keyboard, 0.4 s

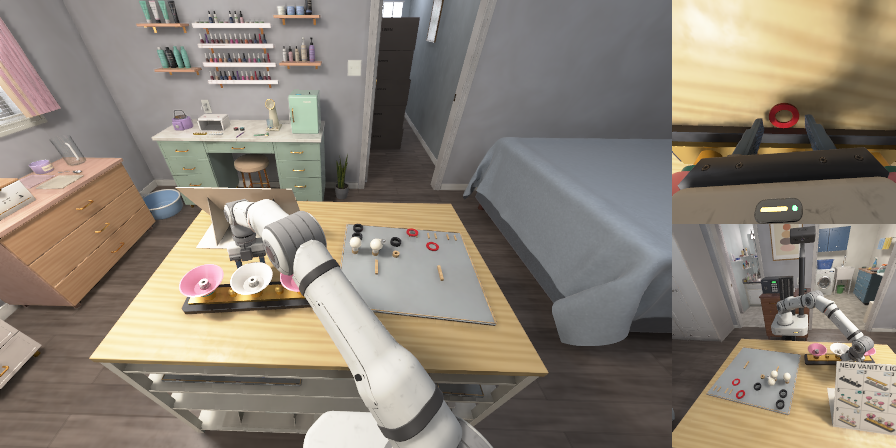R -280 664 551, 6 97 -25, 98 0 21, 59. Base. Camera 1514, 0 63 78, 100 0 0

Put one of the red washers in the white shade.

> d1 f12 s3
